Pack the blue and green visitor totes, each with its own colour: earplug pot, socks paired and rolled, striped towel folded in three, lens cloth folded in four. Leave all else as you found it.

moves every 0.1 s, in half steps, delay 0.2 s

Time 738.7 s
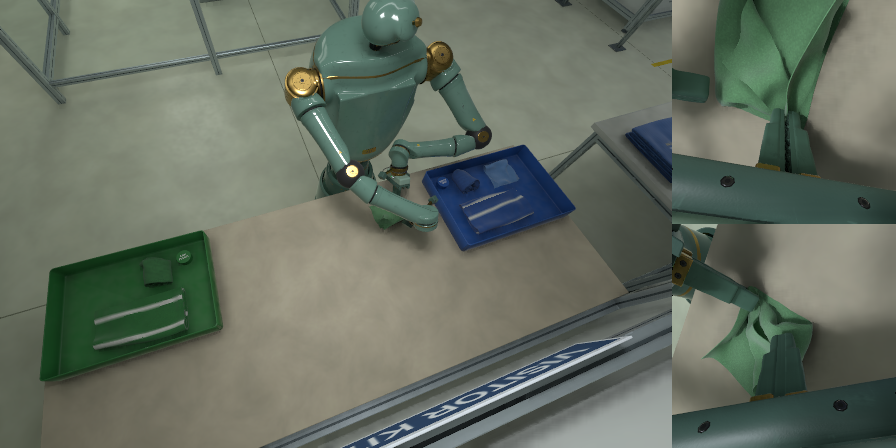C563 R575765398490583554584536460000e517699397 L570770416505588452467547582002e638709451

R500518503
R499512502
R500506500
hold
R499500502500498500500
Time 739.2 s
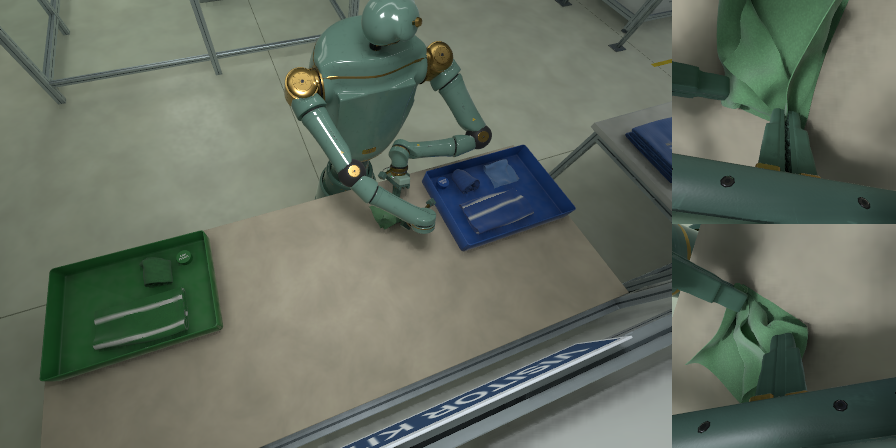C563 R575770399490584554584536460000e519702400 L570770416505588452467547582002e638709451

R499500502
hold
hold
R496500499
R494500498
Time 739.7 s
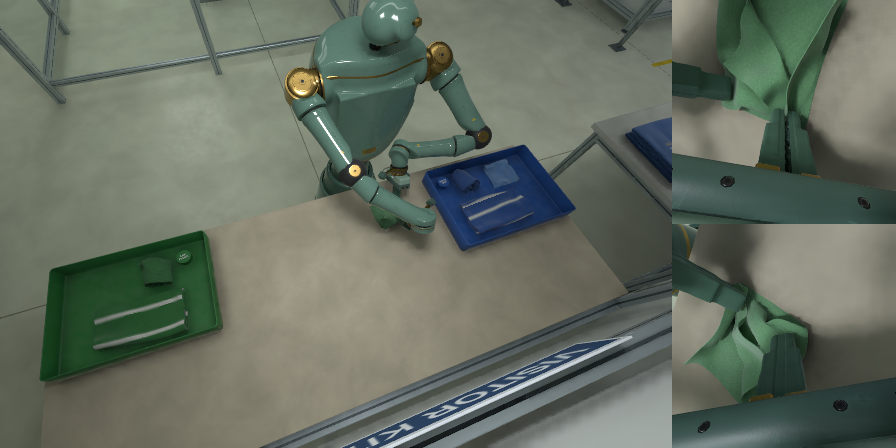C563 R575770399489584554585536461000e519702400 L570770416505588452467547582002e638709451

R490502497
R484502498
R480504497
R480502497
R478500499
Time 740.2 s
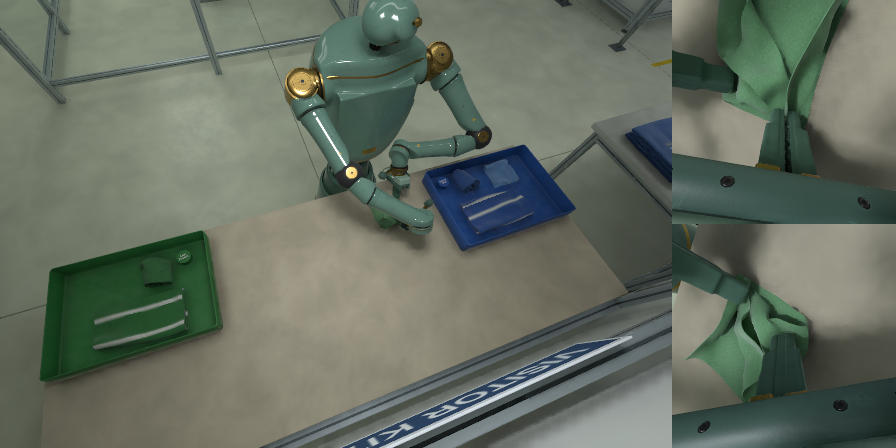C563 R572770398489584554585536461000e517702399 L570770416505588452467547582002e638709451

R477500500
R476500502
R476500502
R476500505
R475500506
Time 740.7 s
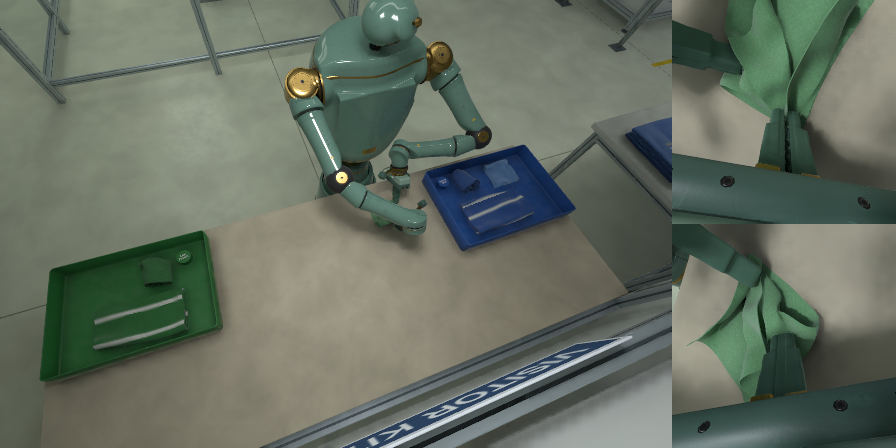C563 R566771398489584554585536461000e509704395 L570770416505588452467547582002e638709451

R474498508
R475498506e469496484
R481498505e477496487
R486498505
hold
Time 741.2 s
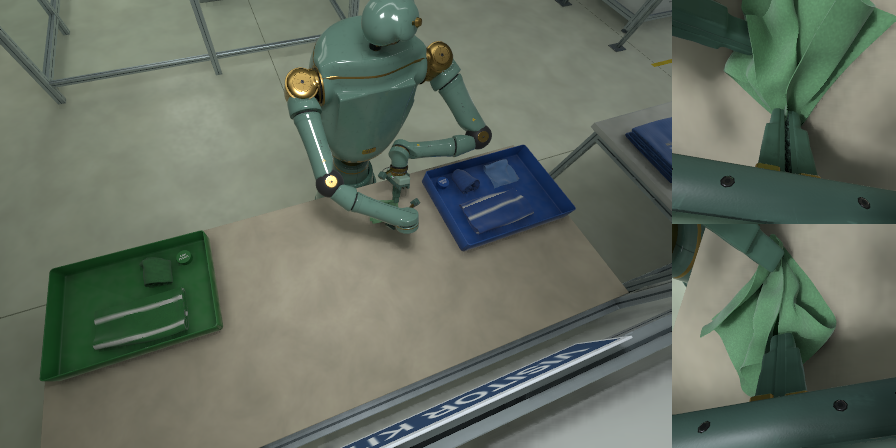C563 R560771399489584554585536461000e501705391 L570770416505588452467547582002e638709451

hold
R499500502
hold
hold
hold
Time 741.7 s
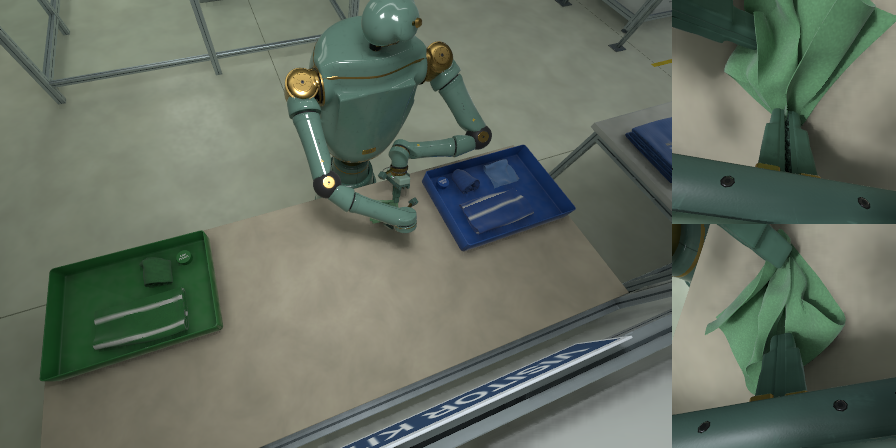C563 R559771400489584554585536461000e498705390 L570770416505588452467547582002e638709451

L500502500
R500498500 L500506500
R499496502 L500508500
R496496502 L500510500
R491496505 L499510502
R488498509 L499508502
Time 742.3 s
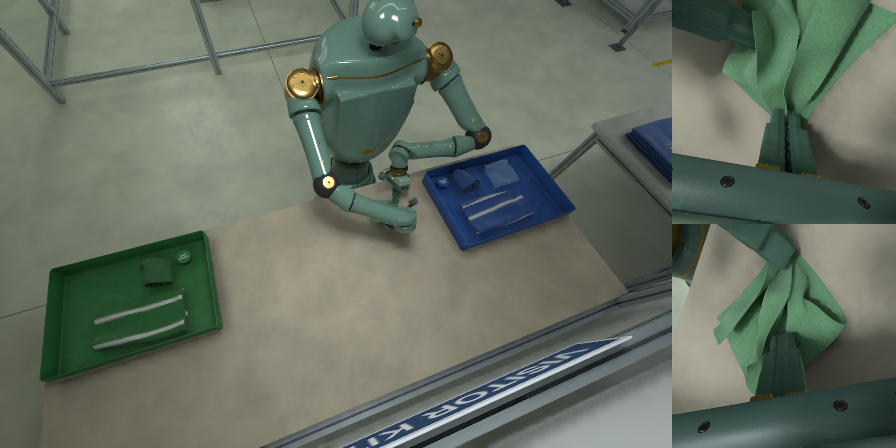C563 R559771400489584554585536461000e498705390 L570771415505588452467547582002e638709451

R486498512
R483498512
R480498513
R482498514
R483498515501502498500
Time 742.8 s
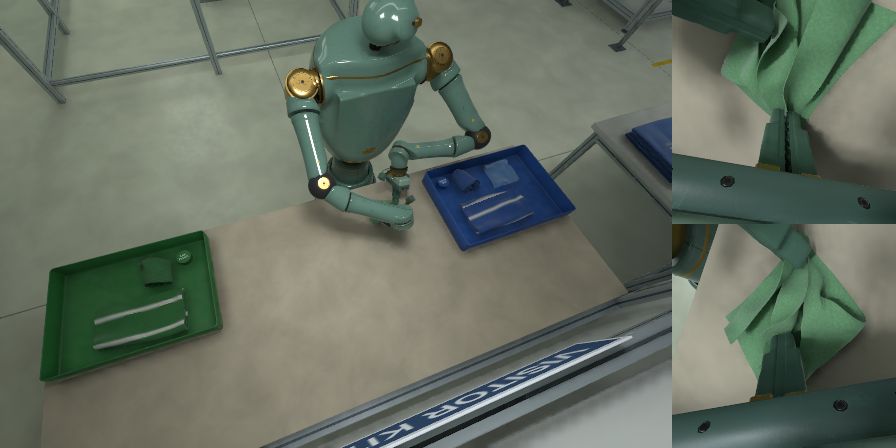C563 R556770402489584554585536461000e494705389 L570771415505587452467547582002e638710451

R482498517502502497500
R481498518504502495500
R481500518504502495500
R483500519504502495500
R484500521504500495500
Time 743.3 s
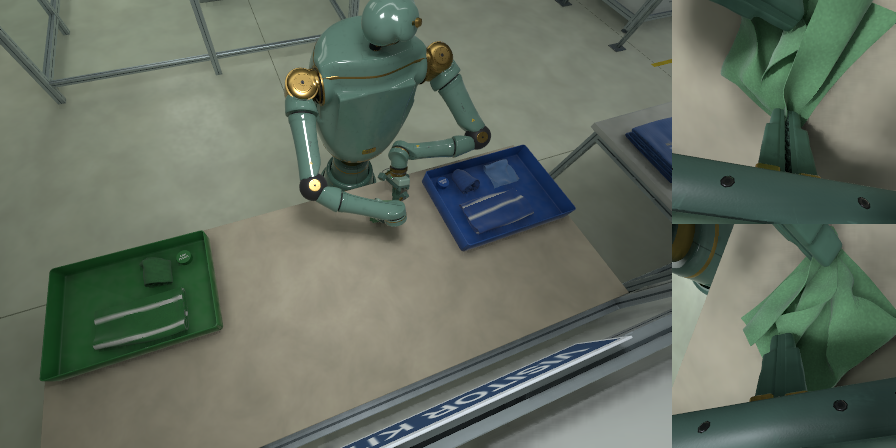C563 R551770406492583555585535460000e486706388 L570771415505587452467547582002e638710451

R484500521504500495500
R484500521
R484500521
R487500520
R489502517
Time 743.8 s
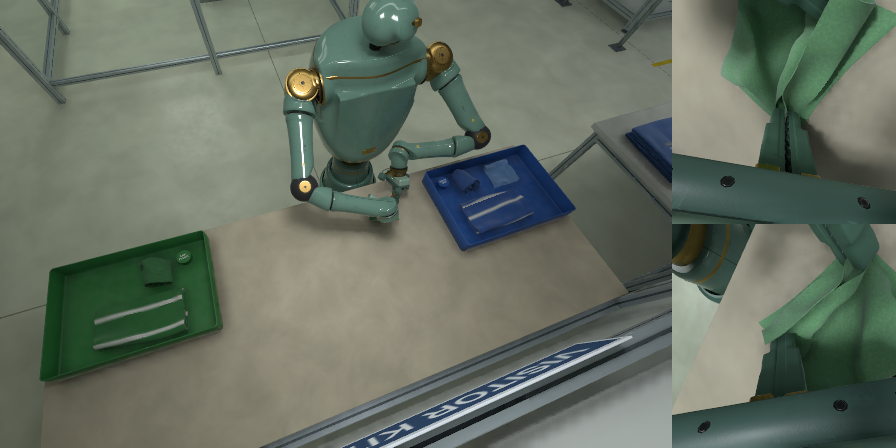C563 R547770411496582557586532460000e479708389 L570771415505587452467547582002e638710451

R491500511
R496500505
hold
hold
hold
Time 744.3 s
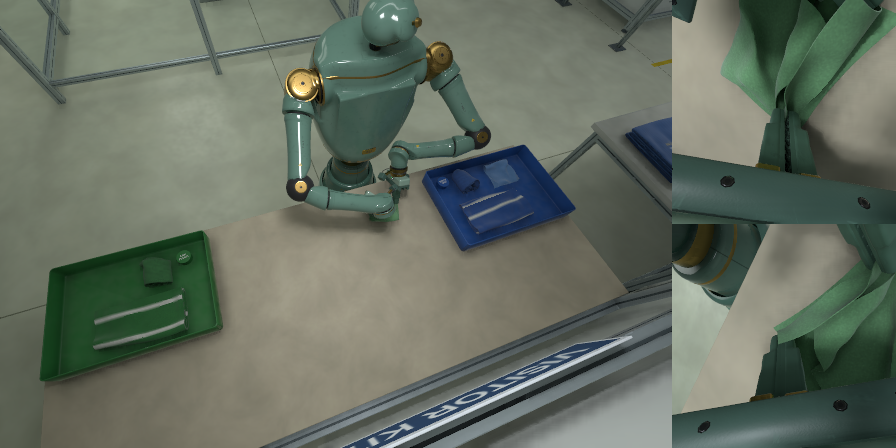C563 R544770415496582557586532460000e476709389 L570771415505587452467547582002e638710451

R497492500
R493484502
R489474501500502500500
R488468499497504500514
R490468497493512500507
R492472494490518500503
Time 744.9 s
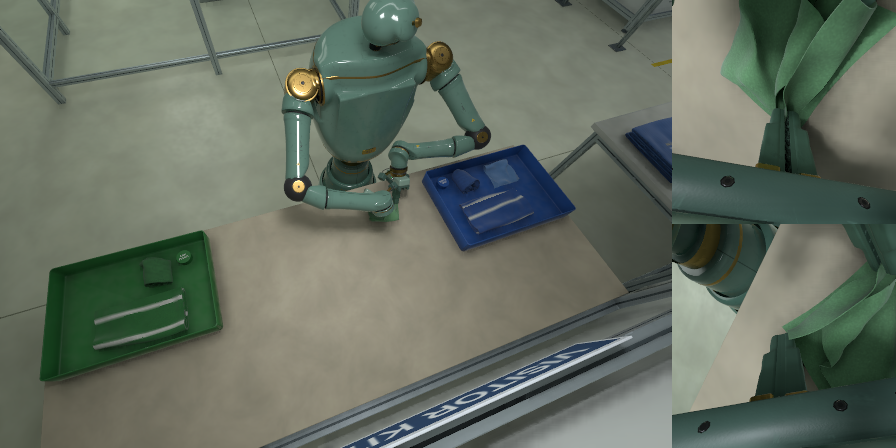C563 R543766415496582557585532459000e475708388 L570771415505587452467547582002e638710451

R496476492487524500500
R497478490484526501506
R497480490483526499500
R496478489483528499505
R497480488484528501500
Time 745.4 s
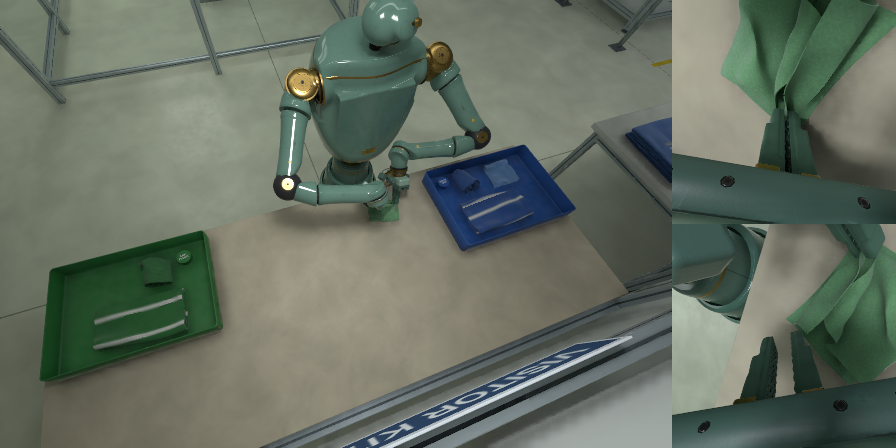C563 R541760414506588547576526441015e467703386 L570771415505587452467547582002e638710451

R500482487486528499503
R503484487484526498500
R505486484483526499503
R507490480483528499500
R510494480483528499503
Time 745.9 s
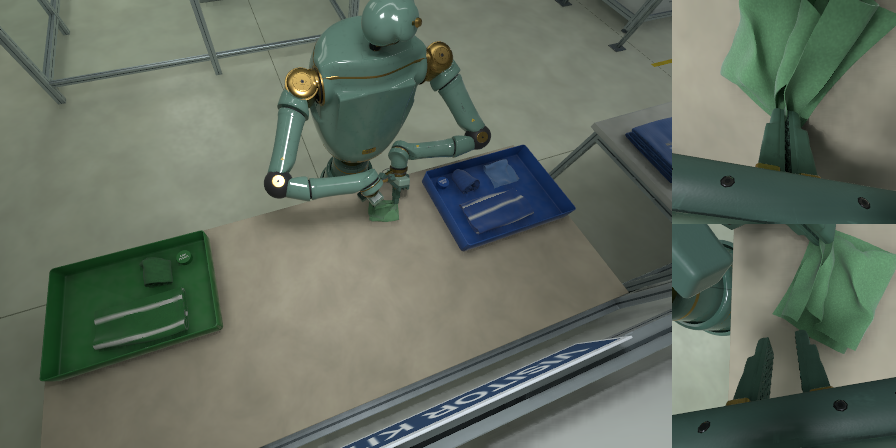C563 R541755410517594530559515421026e461699385 L570771415505587452467547582002e638710451

R509494479483526499500
R509492482484524501500
R507494485487520500500
R505496491493514500500
R501498496496508499500
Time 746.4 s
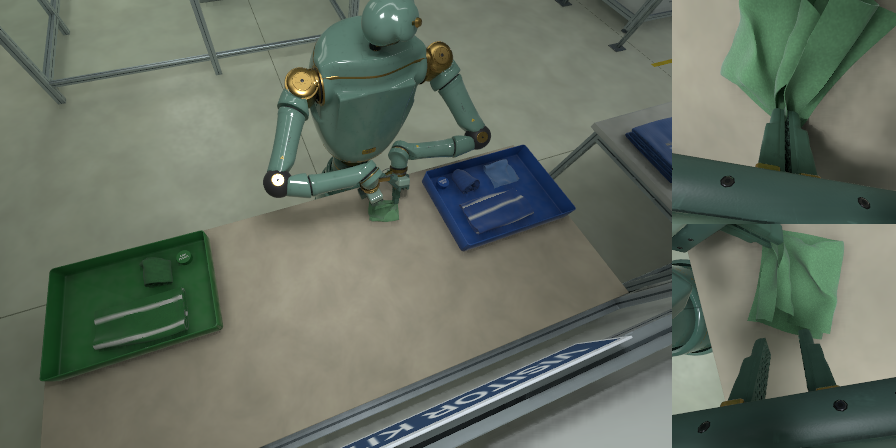C563 R544753405522597512539502408029e461696384 L570771415505587452467547582002e638710451

R501498498498502499504
R500500500500500500500
R500500500500500500497
hold
hold
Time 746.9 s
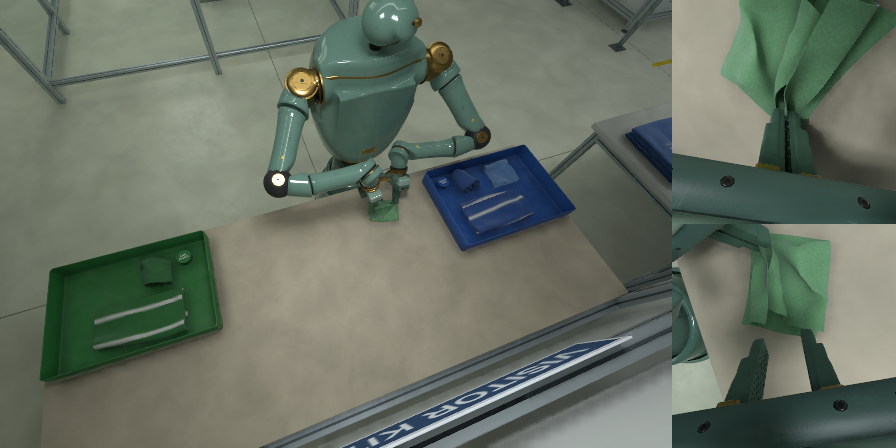C563 R544753404523597508534500406032e461696384 L570771415505587452467547582002e638710451

R505504496506500499496
R510510490511498499500
R521518483520498497495
R527524478528498496500
R531528476530498493495
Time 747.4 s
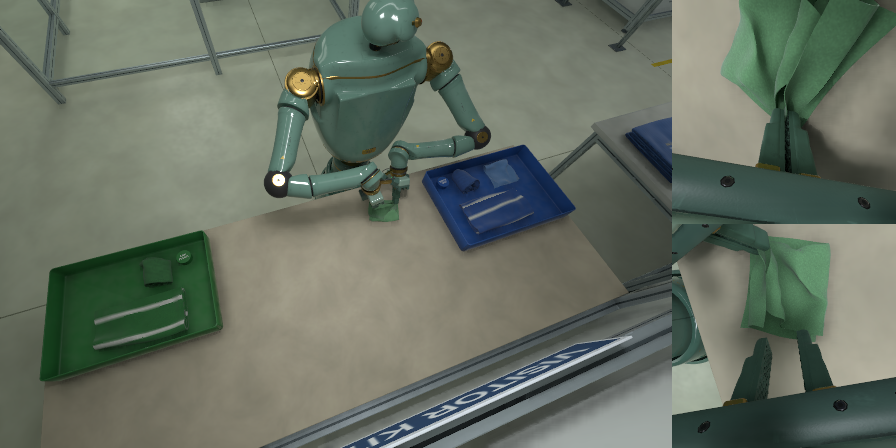C563 R545754403523596513535504406021e461697384 L570771415505587452467547582002e638710451

R528530476528496494500
R525534481521498496495
R520536487511500499500
R515536494504500498497
R510536497
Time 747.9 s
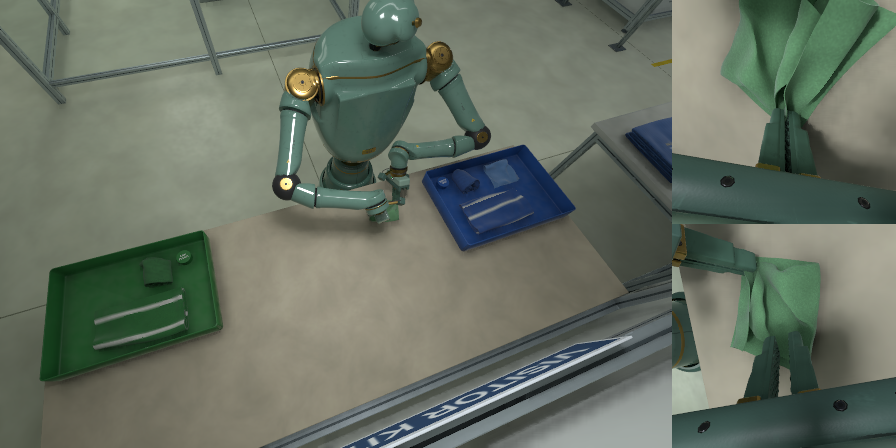C563 R553762398526590535537525410011e466702386 L570771415505587452467547582002e638710451

R504530498500500500497
R500522500
R500518500
R500516500
R500512500 L500502503
